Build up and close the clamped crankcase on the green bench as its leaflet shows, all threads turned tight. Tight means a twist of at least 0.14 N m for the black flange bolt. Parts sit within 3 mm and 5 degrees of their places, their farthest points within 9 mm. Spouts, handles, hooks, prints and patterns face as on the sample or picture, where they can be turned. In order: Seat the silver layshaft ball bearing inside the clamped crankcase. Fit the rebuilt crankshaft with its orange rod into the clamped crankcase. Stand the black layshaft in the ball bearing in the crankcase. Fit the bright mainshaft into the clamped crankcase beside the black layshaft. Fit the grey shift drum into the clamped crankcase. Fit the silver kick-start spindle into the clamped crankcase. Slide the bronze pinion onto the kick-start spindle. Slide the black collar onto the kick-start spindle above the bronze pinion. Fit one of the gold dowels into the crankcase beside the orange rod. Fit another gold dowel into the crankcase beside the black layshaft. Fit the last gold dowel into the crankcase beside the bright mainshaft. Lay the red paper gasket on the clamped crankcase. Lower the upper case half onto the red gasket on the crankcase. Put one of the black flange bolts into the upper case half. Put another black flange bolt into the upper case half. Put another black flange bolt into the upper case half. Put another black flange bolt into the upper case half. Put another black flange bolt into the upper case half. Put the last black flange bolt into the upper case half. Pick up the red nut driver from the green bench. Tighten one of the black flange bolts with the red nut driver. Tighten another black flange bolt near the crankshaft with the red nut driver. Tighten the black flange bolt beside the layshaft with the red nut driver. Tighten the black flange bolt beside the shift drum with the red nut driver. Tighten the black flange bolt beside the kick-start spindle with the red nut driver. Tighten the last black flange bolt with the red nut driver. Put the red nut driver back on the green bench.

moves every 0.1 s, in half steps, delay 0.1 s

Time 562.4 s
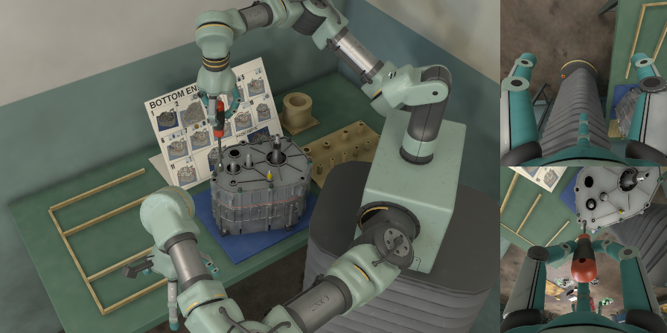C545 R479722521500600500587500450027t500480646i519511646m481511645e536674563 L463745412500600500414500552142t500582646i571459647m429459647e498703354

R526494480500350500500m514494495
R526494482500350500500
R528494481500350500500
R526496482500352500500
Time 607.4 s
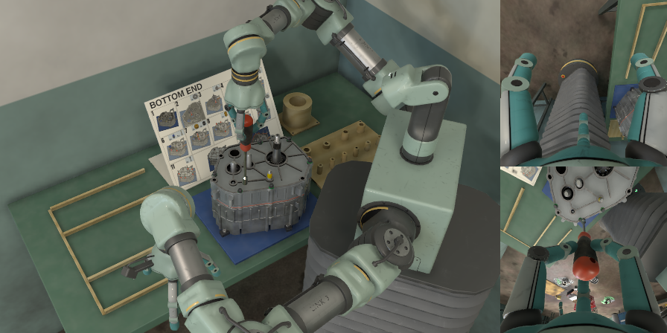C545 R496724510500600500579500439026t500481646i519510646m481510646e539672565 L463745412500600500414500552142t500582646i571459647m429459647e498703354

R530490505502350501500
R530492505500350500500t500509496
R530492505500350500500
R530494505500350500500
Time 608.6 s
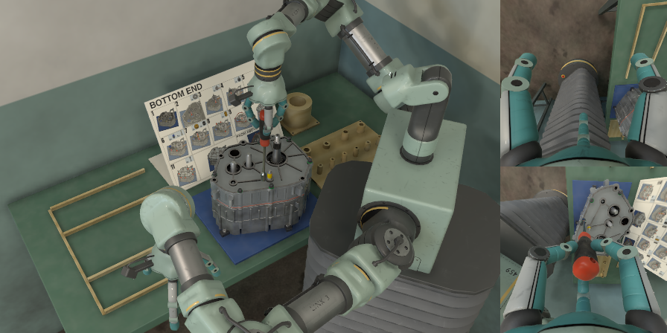C545 R508722512500600500482500598025t500481646i519510646m481510646e546669571 L463745412500600500414500552142t500582646i571459647m429459647e498703354

R527510508501358498500
R525512507501370498500
R519514505500400500500
R514516503500434500500
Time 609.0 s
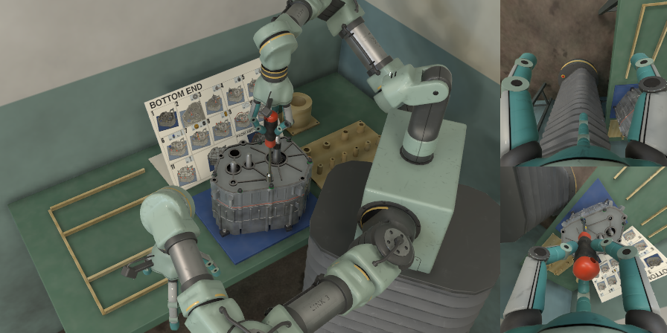C545 R512724513500600500420500560025t500482646i519510646m481511646e547670573 L463745413500600500414500552142t500582646i571459647m429459647e498703354

R509512503500464500500
R506508502i484495493
hold
hold
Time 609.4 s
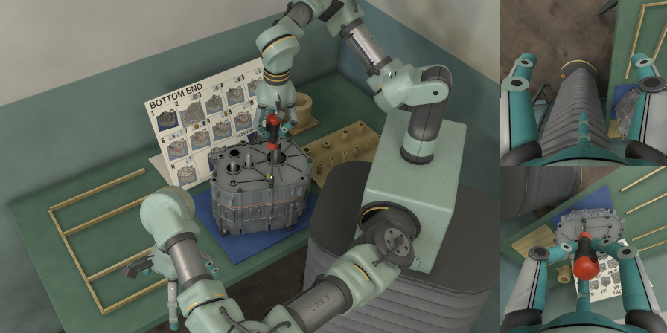C545 R513726513500600500409500541025t500482646i519510646m481511646e547671574 L463745413500600500414500552142t500582646i571459647m429459647e498703354

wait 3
R504498501
R502500501
R501502503
R501502503
Rt500507497i483495492m516494492
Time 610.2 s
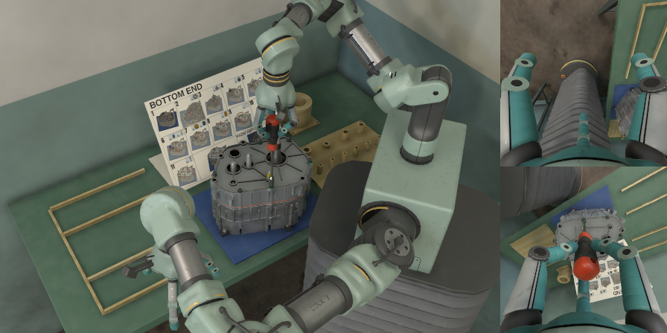C545 R513727513500600500409500541025t500482646i519510646m481511646e547672574 L463745412500600500414500552142t500582646i571459647m429459647e498703354

hold
R504498501
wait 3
R504498501
R504498499
hold
R504498499
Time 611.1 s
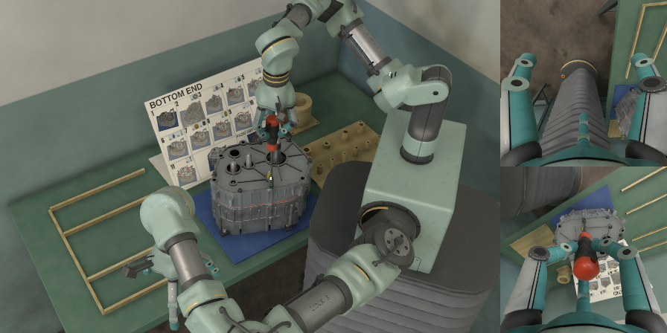C545 R513727513500600500409500541025t500482646i519511646m481511646e547672574 L463745413500600500414500552142t500582646i571459647m429459647e498703354

hold
R504498501m517495492
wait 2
R504498501
hold
R504500501
hold
R504502501499504502500
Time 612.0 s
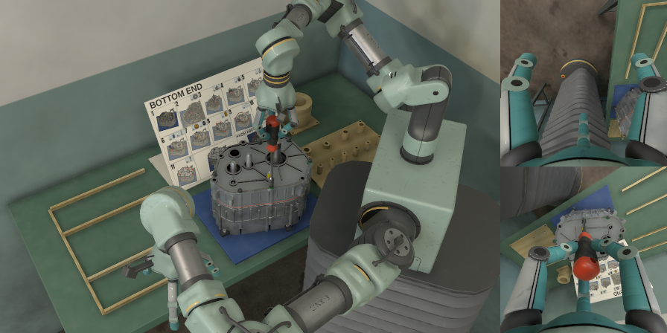C545 R513727513500600500409500541025t500482646i519511646m481511646e547672574 L463745412500600500414500552142t500582646i571459647m429459647e498703354

R504502501499514502500
R504500501500522500500
R504498501500526500500
R502498501500514500500
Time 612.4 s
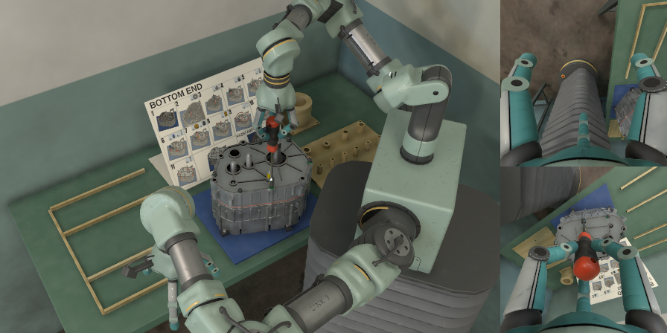C545 R513728513500600500413500549025t500482646i519511646m481511646e547673575 L463745413500600500414500552142t500582646i571459647m429459647e498703354

R502498501500490500500t500506497
R502498501500470500500
R504498501500456500500
hold
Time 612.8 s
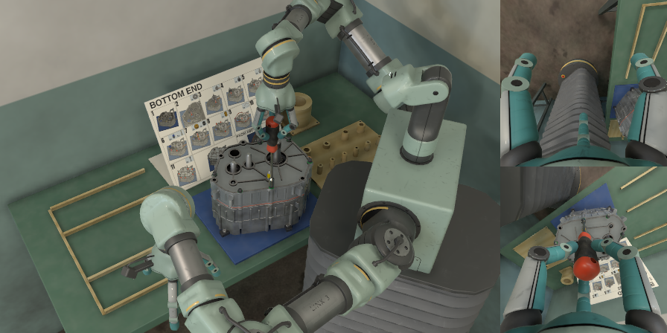C545 R513728513500600500409500541025t500482646i519511646m481511646e546673575 L463746412500600500414500552142t500582646i571459647m429459647e498703354

R504500501500492500500
R504500501500512500500
R504504501
hold
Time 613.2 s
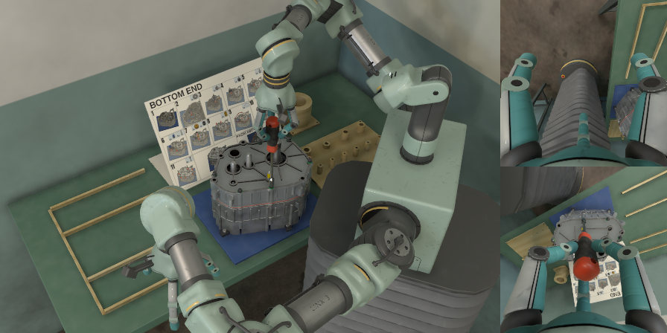C545 R513728513500600500408500538025t500482646i519511646m481511646e546673575 L463745412500600500414500552142t500582646i571459647m429459647e498703354

hold
hold
Rt500505498m518495492
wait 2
R502498501499546502500
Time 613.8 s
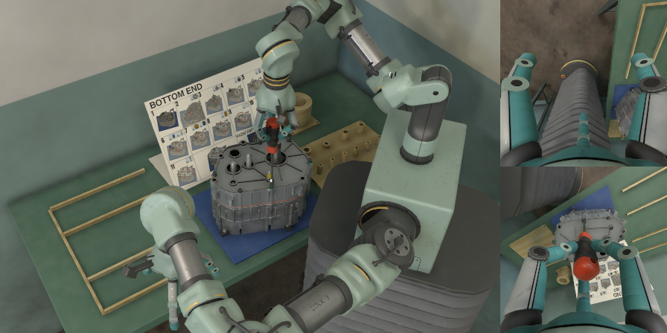C545 R513729513500600500408500540026t500481646i519511646m481511646e546673575 L463745412500600500414500552142t500582646i571459647m429459647e498703354

R502498501499594502500
R504498501499634502500
R504498501500650500500
R504498501498654499500
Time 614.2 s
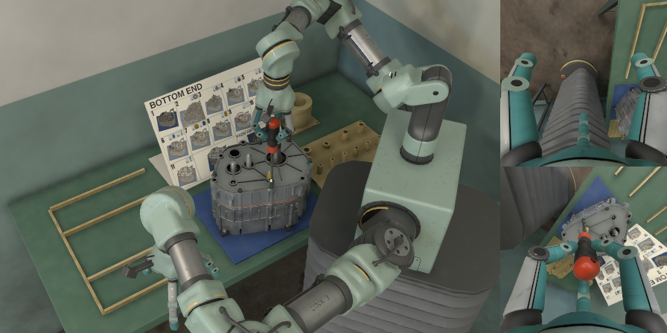C545 R513729513500600500445500583026t500481646i519510646m481511646e546674575 L463745412500600500414500552142t500582646i571459647m429459647e498703354

R504498501498656499500
R504498501500658500500e500500500
R504496501500658500500
R504496501500658500500
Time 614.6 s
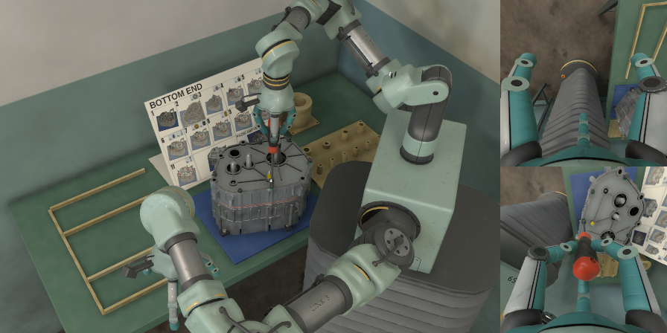C545 R513729513500600500515500599026t500481646i519510646m481511646e546674575 L463746412500600500414500552142t500582646i571459647m429459647e498703354

R504498501499658502500
R504498501500658500500
R504498501500658500500
R502496501500658500500i482496492
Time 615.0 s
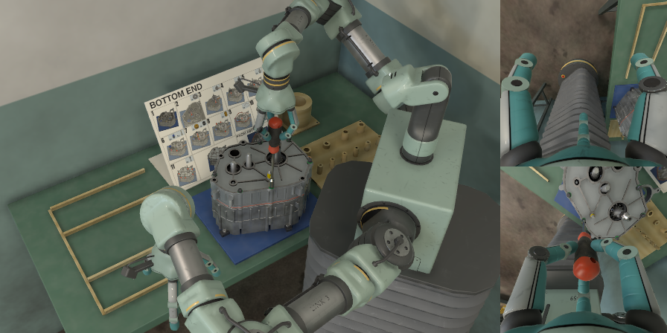C545 R513729513500600500584500555026t500481646i519510646m481511646e546674575 L463745412500600500414500552142t500582646i571459647m429459647e498703354

R502496501500658500500
R502498501500658500500
R504498501500658500500
R504498501500658500500t500505499
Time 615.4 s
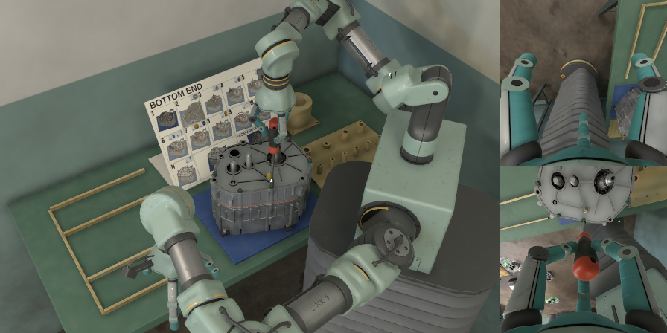C545 R513729513500600500596500473026t500481646i519510646m481511646e545675575 L463745412500600500414500552142t500582646i571459647m429459647e498703354

R504496501500658500500
R504496501500658500500
R504498501500658500500e498500499
R504498499500658500500
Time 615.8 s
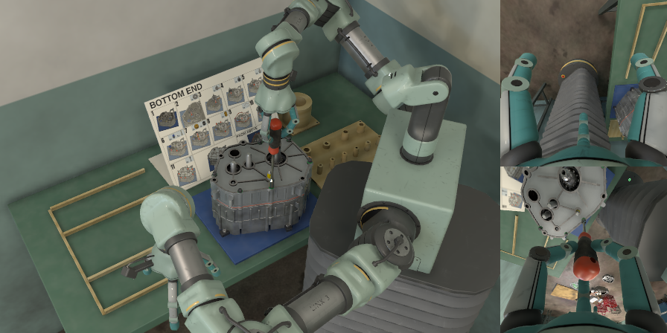C545 R513729513500600500544500410026t500481646i519510646m481511646e545676575 L463745413500600500414500552142t500582646i571459647m429459647e498703354

R504498499500658500500
R504498499500658500500
R504498501500650500500t500503498i487496494m513496494
R502498501499612502500t500501499i495499498m505499498
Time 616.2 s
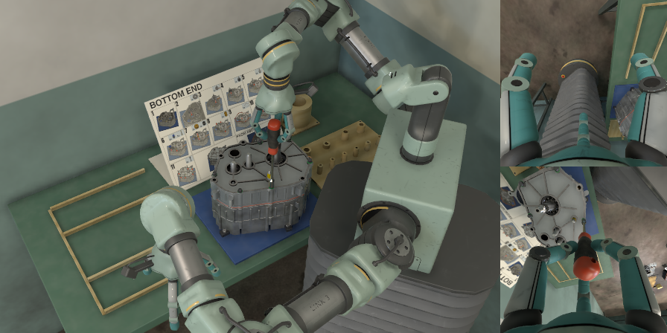C545 R513729513500600500462500408026t500481646i519510646m481511646e545676575 L463745412500600500414500552142t500582646i571459647m429459647e498703354

Rt500499500i501500500m499500500
Rt500498500i501501500m498501500
Rt500497500i502502500m497502500
Rt500496500i503503500m497502500
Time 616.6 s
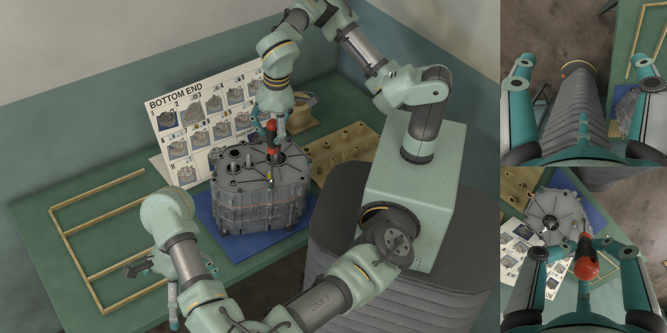C545 R513729513500600500430500428030t500479646i521511647m479512647e544676575 L463746412500600500414500552142t500582646i571459647m429459647e498703354

Rt500494500i503503500m497502500
Ri501501500m499500500
R504498501500492500500
R504498501500450500500
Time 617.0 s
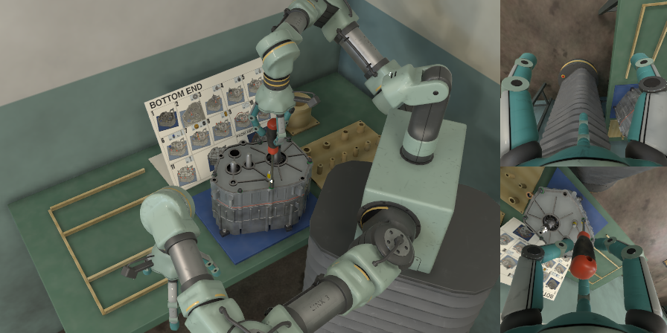C545 R513729513500600500431500428038t500473646i524513647m477514647e544676575 L463746412500600500414500552142t500582646i571459647m429459647e498703354

R504498501500402500500
R504498501500362500500
R504498501500344500500
R504498501500336500500
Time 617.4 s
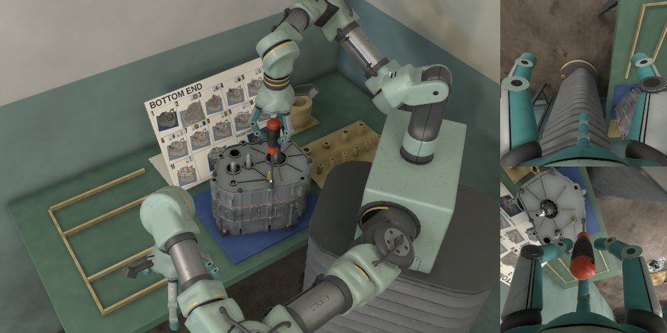C545 R513729513500600500473500404038t500473646i523513647m477513647e545676576 L463745412500600500414500552142t500582646i571459647m429459647e498703354

R504500501500334500500
R504500501500334500500
R504500501500334500500
R504498501502332501500
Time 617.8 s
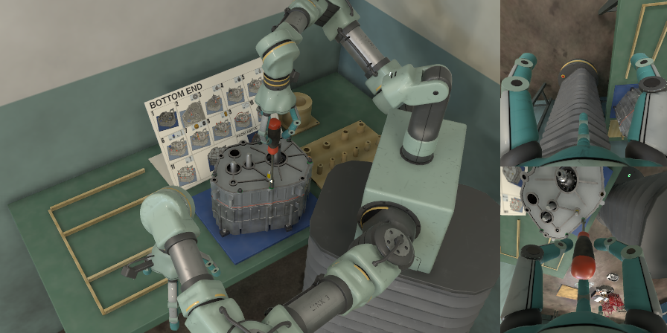C545 R513729513500600500566500425038t500473646i523513647m477513647e545676576 L463745412500600500414500552142t500582646i571459647m429459647e498703354

R502498501502332501500
R502498501502332501500
R502498501500332500500
R504498501500332500500
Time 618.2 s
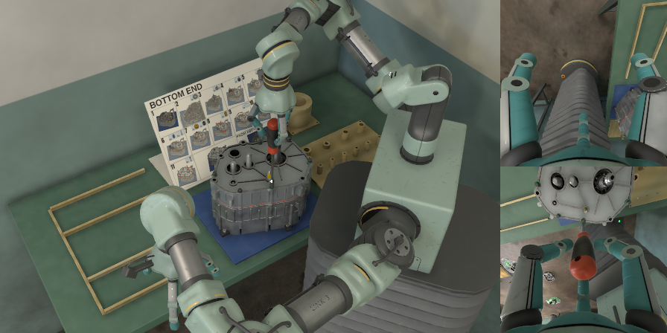C545 R513729513500600500600500493038t500473646i523513647m477513647e545675575 L463745412500600500414500552142t500582646i571459647m429459647e498703354

R504498501500332500500
R504500501500334500500
R504500501500334500500
R504500501500334500500
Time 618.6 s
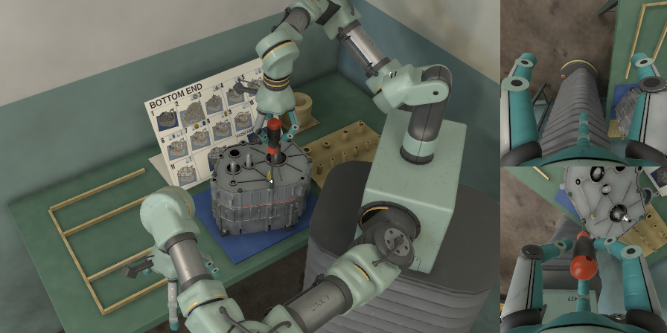C545 R513730513500600500567500574038t500473646i523513647m477513647e546674575 L463745413500600500414500552142t500582646i571459647m429459647e498703354

R504498501500332500500
R504498501500332500500
R504498501500332500500
R504498501500332500500
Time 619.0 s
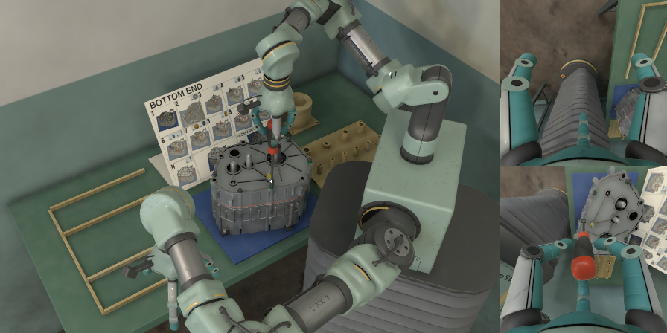C545 R513730513500600500473500596038t500473646i523513647m477513647e546674575 L463745412500600500414500552142t500582646i571459647m429459647e498703354

R504498501500332500500
R502498501500332500500
R502500501500332500500
R502500501500334500500
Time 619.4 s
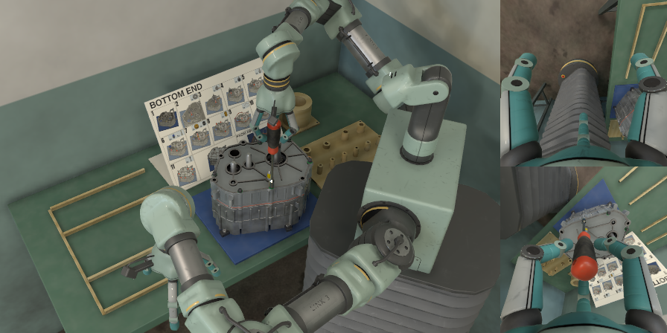C545 R513730513500600500413500549038t500473646i523513647m477513647e546674575 L463745412500600500414500552142t500582646i571459647m429459647e498703354

R504500501500342500500t500503500i496498500m503498500
R504498501500382500500t500504500m504498500
Rt500504500i496498500m504498500
R504498501500470500500t500504500i496498500m504498500
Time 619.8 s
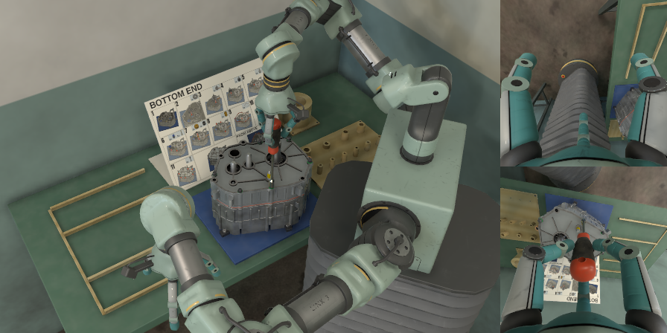C545 R513730513500600500403500474032t500476646i520512647m479512647e546674575 L463745412500600500414500552142t500582646i571459647m429459647e498703354

Rt500502500i499499500m501499500
Rt500503499i495497498m505497498
Rt500507497i490494495m511494495
Rt500510495i486491492m514492492
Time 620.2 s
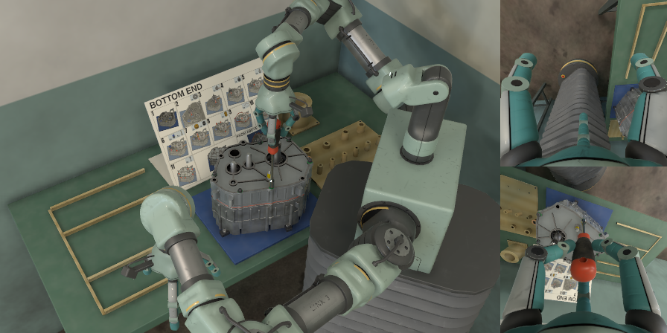C545 R513730513500600500406500467029t500477647i519511647m480511647e546674575 L463745412500600500414500552142t500582646i571459647m429459647e498703354

Ri486492493m514493493
Rm513493494
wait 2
R502496501500550500500i487493494
R502496501500600500500
